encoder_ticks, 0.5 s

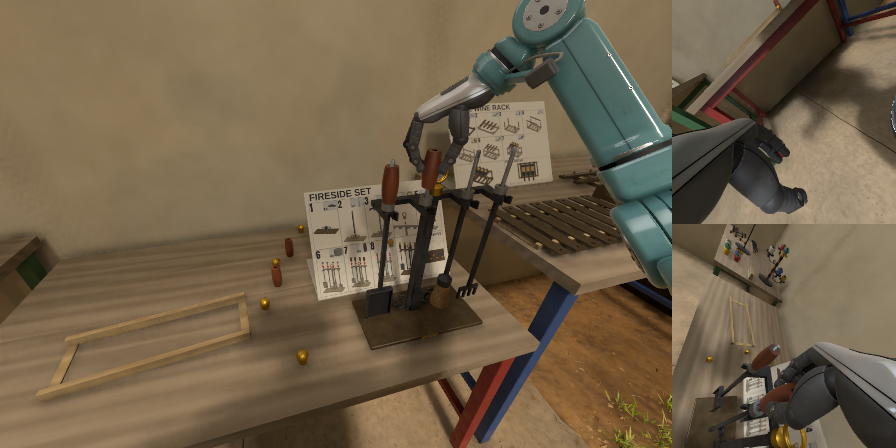R joints 110 41 -42 68 84 -101 -23, 638 -300 1045, 3 -3 -100, 66 75 0, 20, tips 16 28 124, 21 62 125, 4 64 125. L joints -46 2 37 99 96 -36 -87, 95 419 483, 0 0 -100, -100 0 0, 49, tips 15 -15 124, 21 -79 126, 4 -79 125. Torso joints 126. Base. Head -15 31. Camera 242 -24 1198, 83 -23 -51, -26 -96 0
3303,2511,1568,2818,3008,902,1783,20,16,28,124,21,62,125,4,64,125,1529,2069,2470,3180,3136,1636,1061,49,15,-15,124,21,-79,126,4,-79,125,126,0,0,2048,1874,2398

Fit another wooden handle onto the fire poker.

3277,2534,1553,2850,3025,931,1787,21,16,27,124,22,63,125,4,65,125,1528,2068,2470,3181,3136,1636,1062,49,15,-14,124,21,-79,126,4,-79,125,125,0,0,2048,1875,2399
